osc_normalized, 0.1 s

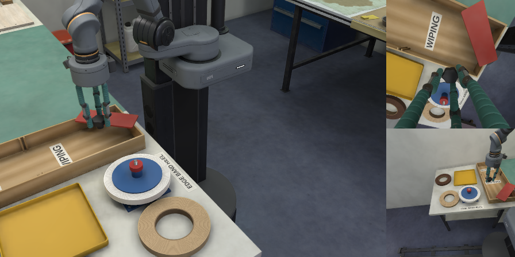R 130 -408 159, 1 0 -100, -89 46 -1, 42. Base. Camera 1052 -700 833, -66 45 -61, 56 83 0

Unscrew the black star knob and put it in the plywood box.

[-0.079, -0.015, -0.109, -0.012, -0.006, -0.074, 0.55, 0.000, 0.000, 0.000]
